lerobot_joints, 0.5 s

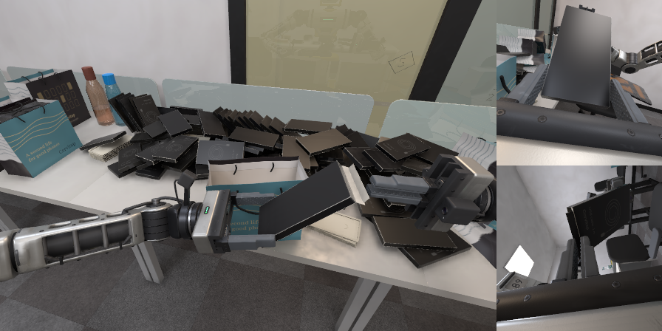R joints 36 34 -24 88 -45 79 -161, 441 -93 293, -17 98 8, -1 8 -100, 7. L joints 37 55 -64 105 -3 39 -120, 413 65 209, 18 -97 14, -98 -18 0, 86. Torso joints 386. Camera 125 23 526, 79 22 -58, 26 -96 0
{"right_j1.pos": 35.9, "right_j2.pos": 33.6, "right_j3.pos": -24.4, "right_j4.pos": 88.2, "right_j5.pos": -45.3, "right_j6.pos": 78.9, "right_j7.pos": -161.4, "right_grip.pos": 6, "left_j1.pos": 37.3, "left_j2.pos": 55.5, "left_j3.pos": -64.1, "left_j4.pos": 104.8, "left_j5.pos": -3.5, "left_j6.pos": 38.8, "left_j7.pos": -119.7, "left_grip.pos": 78, "t1.pos": 386.1}

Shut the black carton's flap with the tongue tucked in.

{"right_j1.pos": 35.8, "right_j2.pos": 33.1, "right_j3.pos": -24.9, "right_j4.pos": 89.4, "right_j5.pos": -46.0, "right_j6.pos": 77.5, "right_j7.pos": -160.8, "right_grip.pos": 8, "left_j1.pos": 37.2, "left_j2.pos": 55.5, "left_j3.pos": -64.0, "left_j4.pos": 104.8, "left_j5.pos": -3.4, "left_j6.pos": 38.8, "left_j7.pos": -119.8, "left_grip.pos": 74, "t1.pos": 386.1}
